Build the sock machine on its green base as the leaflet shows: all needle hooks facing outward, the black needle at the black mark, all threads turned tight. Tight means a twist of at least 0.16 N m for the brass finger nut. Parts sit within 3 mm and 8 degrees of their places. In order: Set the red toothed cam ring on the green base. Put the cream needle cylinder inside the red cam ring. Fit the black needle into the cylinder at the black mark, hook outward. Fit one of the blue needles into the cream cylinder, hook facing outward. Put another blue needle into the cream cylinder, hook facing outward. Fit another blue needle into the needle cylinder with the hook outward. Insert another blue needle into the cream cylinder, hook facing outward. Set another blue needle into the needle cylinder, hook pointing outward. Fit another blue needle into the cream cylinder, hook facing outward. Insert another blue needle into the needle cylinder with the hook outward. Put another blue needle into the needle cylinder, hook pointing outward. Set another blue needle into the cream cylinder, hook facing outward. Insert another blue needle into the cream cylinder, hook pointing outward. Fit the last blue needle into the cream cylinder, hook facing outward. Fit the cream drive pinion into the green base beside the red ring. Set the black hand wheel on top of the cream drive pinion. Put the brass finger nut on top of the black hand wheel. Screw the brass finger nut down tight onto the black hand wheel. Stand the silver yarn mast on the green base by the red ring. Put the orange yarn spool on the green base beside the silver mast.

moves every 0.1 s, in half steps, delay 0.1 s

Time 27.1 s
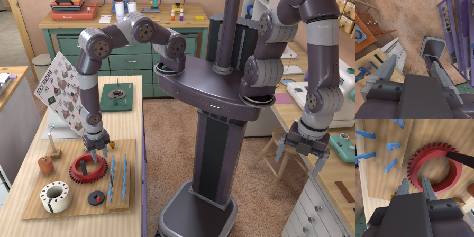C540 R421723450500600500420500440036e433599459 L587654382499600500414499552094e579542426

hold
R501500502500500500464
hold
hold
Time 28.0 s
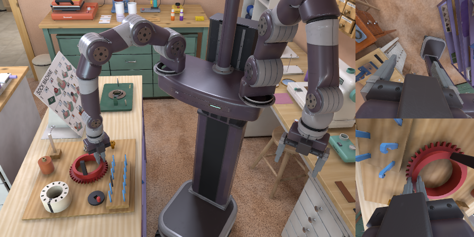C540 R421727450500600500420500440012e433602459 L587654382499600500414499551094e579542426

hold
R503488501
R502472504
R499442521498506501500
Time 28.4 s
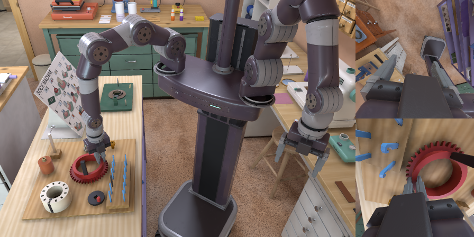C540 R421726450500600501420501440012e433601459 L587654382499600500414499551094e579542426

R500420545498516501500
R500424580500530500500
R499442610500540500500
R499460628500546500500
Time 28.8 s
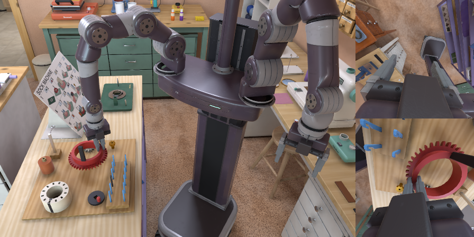C540 R421712459500600500413500450012e433587467 L587654382499600500414499551094e579542426

R499472632500548500500
R500482634499548498500e494484614 Le500498500
R500484634500548500500e502488617
R502484635500550500500e505488618
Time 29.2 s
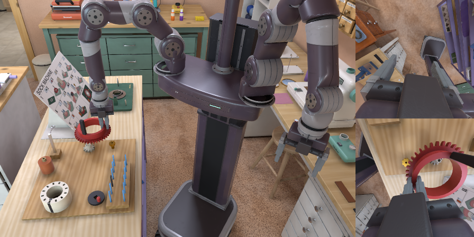C540 R421706486500600500402500482012e429580488 L587654383499600500414499551094e579542426

R501484633500550500500e510490615
R499486632500548500500e514490614
R500486634500548500500e521492610
R498486635501550502500e528496607
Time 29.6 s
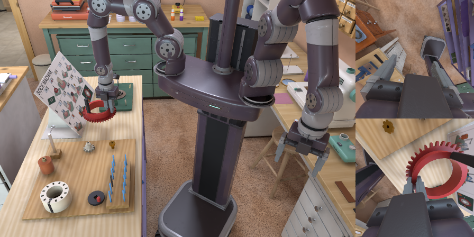C540 R422704514501600500402501518012e431578513 L587654383499600500414499551094e579542426

R500488634501550502500e533498598
R500490636501550502500e532502591
R500494636503548501500e531510585
R500500636503548501500e530520579
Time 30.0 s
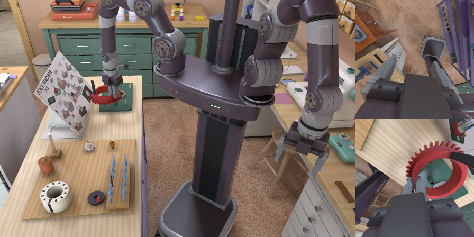C540 R421702541500600498415501552011e437578534 L587654383499600500414499551094e579542426

R501508629503546501500
R501518605504538500500
R502528575504528500500
R501532538
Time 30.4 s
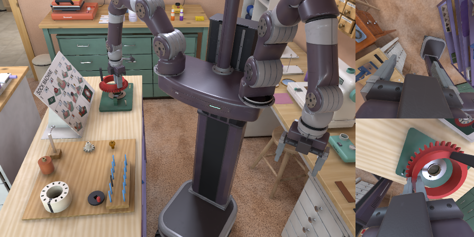C540 R421704567501600498435502576011e442584549 L587654383499600500414499551094e579543426

R500526513504504503500
R501514502
hold
hold
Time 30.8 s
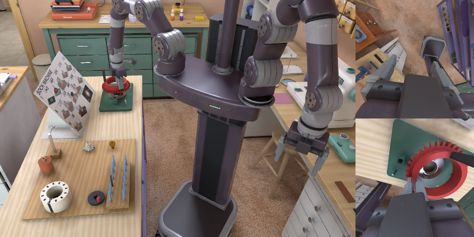C540 R422710572500600500440501580011e442590553 L587654383499600500414499551094e579543426

hold
hold
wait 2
R500496496
hold
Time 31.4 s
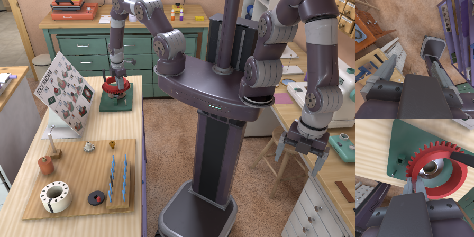C540 R422710572500600500440500580011e442590553 L587654383499600500414499551094e579543426

hold
R500496500
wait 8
R502498499501502502500
R501500497503504501500
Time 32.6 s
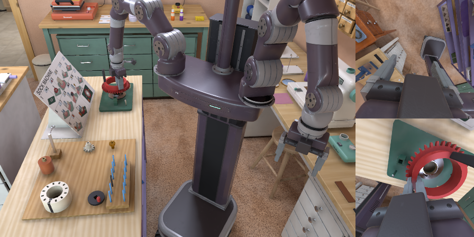C540 R421710572500600500440500580011e442590553 L587654383499600500414499551094e579543426

R499502498502504499500
R499506498
R500508500
R502508499
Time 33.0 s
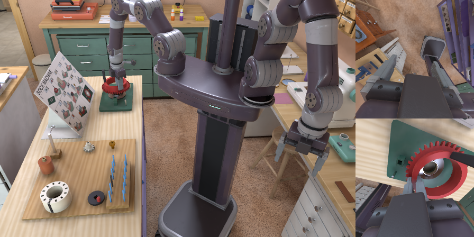C540 R421711572501600500442500582011e441591553 L587654383499600500414499551094e579543426

R502506499
R502508499
R502508499
R502508499
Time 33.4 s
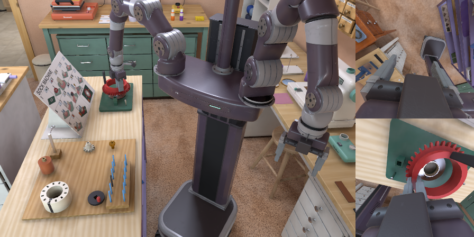C540 R421714572501600500442500581011e441593553 L587654383499600500414499551094e579543426

R501508497
R501508497
R502508499
R502508499
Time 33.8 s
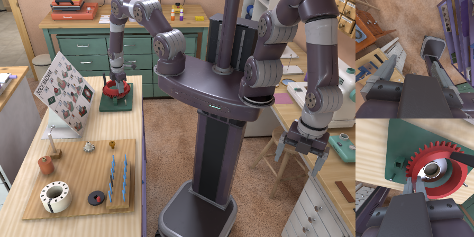C540 R421716572501600500442500581011e440595553 L587654383499600500414499551094e579543426

R502508499
R502508499
R502508499
R502508499
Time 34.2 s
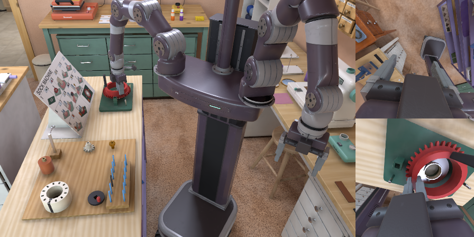C540 R421719572501600500442500581011e440597554 L587654383499600500414499551094e579543426

R499508498
R500506500
R500506500
R502508499
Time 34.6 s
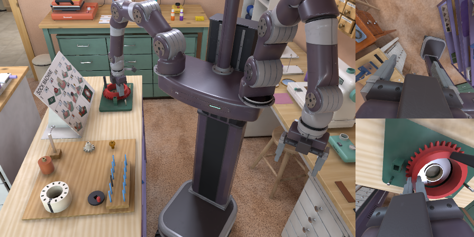C540 R421721572501600500442500581011e440600554 L587654383499600500414499551094e579543426

R501508497
R502508499
R502508499
R502508499
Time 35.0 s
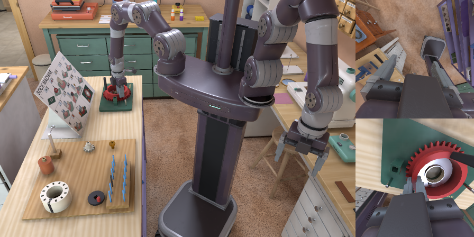C540 R421723572501600500442500581011e439602555 L587654383499600500414499551094e579543426

R502506499
hold
hold
hold
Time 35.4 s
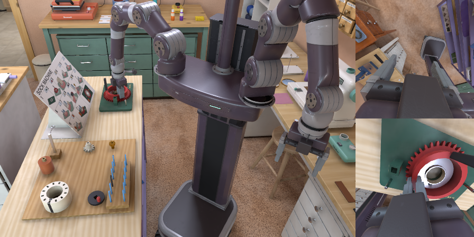C540 R421724572500600500442500581011e439603555 L587654383499600500414499551094e579543426

R500498500
hold
hold
hold
hold
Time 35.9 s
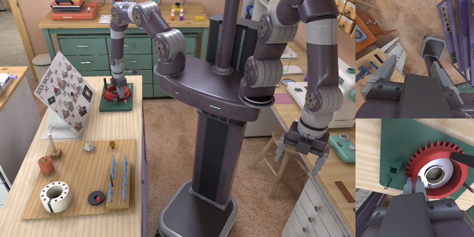C540 R421724572501600500442500581011e439603555 L587654383499600500414499551094e579543426

R502500499500500500518
hold
hold
hold
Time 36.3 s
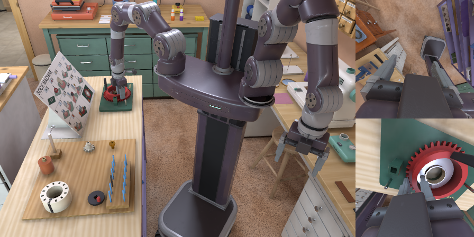C540 R421725572501600500442500582029e439603555 L587654383499600500414499551094e579543426

R499496498
R501488497
R501478497
R501464497
R500454491500502500500
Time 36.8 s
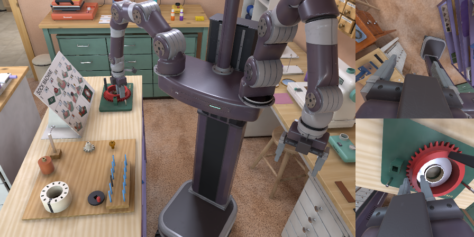C540 R421722572501600500442500582029e440601554 L587654383499600500414499551094e579543426

R497452468500506500500
R491458437500512500500
R486464404500520500500
R483470381500526500500
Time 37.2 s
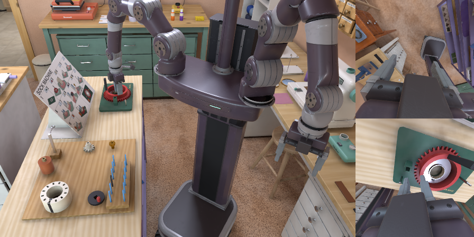C540 R420712563500600501447499585029e439592549 L587654383499600500414499551094e579543426

R482476370497528499500
R483482368497528499500
R483486368498528501500
R483488368498526501514
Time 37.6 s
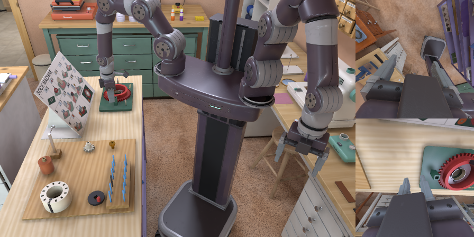C540 R416708536501600501466499594029e433584532 L587654383499600500414499551094e579543426

R483490368497526499500
R481490367497528499500
R483492366498528501500
R483492366498528501500
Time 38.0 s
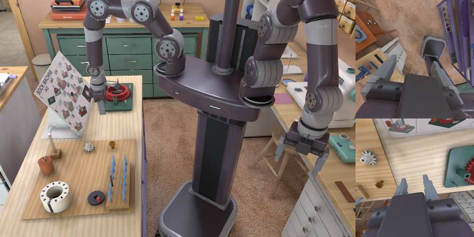C540 R412706509501600501485499599043e429582510 L587654383499600500414499551094e579543426

R483494368496528502500
R483494368496528502500
R482494368496528500500
R483496368496528500500
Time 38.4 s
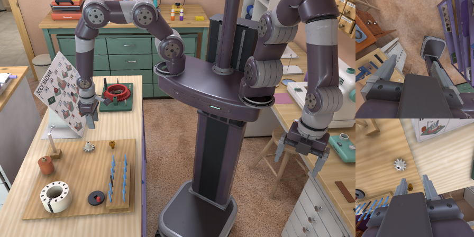C540 R408704481500600502505498600043e429582489 L587654383499600500414499551094e579543426

R483496366496528500500
R481496367498528501500
R481498367498528501500
R483500368496528502500
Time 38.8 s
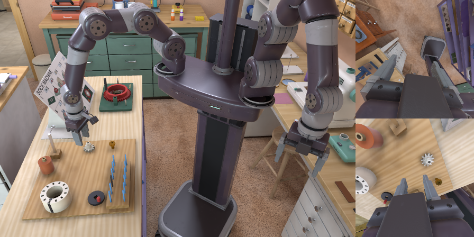C540 R403704454500600502526498597043e432585472 L587654382499600500414499551094e579543426

R483502368496528500500
R482504370497528499500
R482510373498526501500
R484518383496524502500
